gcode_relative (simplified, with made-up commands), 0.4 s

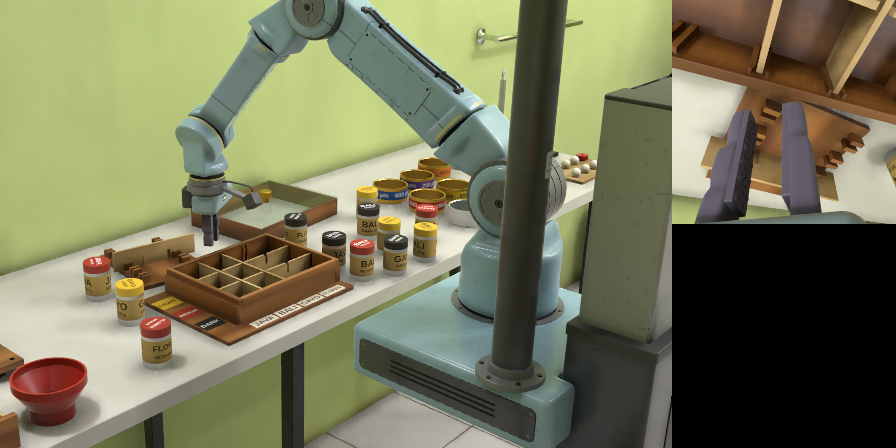R 609 111 840, -1 0 -100, -50 87 0, 18. Base. Camera -591 1124 1453, 62 -70 -35, -74 -67 1

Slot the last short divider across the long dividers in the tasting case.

G91 G1 X44.8 Y8.3 Z1.9 A0.1 B-0.3 C16.7 S18.0
